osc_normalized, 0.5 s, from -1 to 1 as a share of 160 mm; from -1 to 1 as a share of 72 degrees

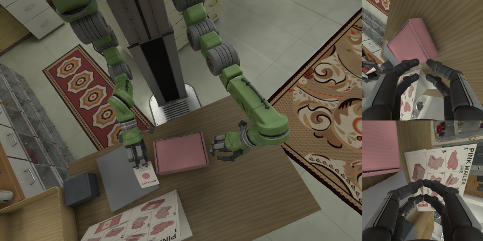R 608 -191 1055, 83 -7 -55, 55 -5 83, 0, tips 19 -5 146, 18 7 146, -18 7 146, -18 -5 145. L 657 107 1036, -11 -58 -81, 59 62 -52, 13, tips 19 15 147, 18 -15 147, -18 -15 147, -18 15 147. Base. Camera 794 14 1771, -39 0 -92, 30 94 -13

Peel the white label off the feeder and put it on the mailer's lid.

[-0.357, 0.733, -0.100, -0.026, -0.202, -0.043, 1.00, 0.000, 0.000, 0.000, 0.000, 0.000, 0.000, 0.000, 0.000, 0.000, 0.000, 0.000, 0.000, -0.002, -0.003, -0.001, 0.000, 0.000, 0.000, 0.78, 0.000, 0.000, 0.000, 0.000, 0.000, 0.000, 0.000, 0.000, 0.000, 0.000, 0.000, 0.000, 0.000, 0.000, 0.000]
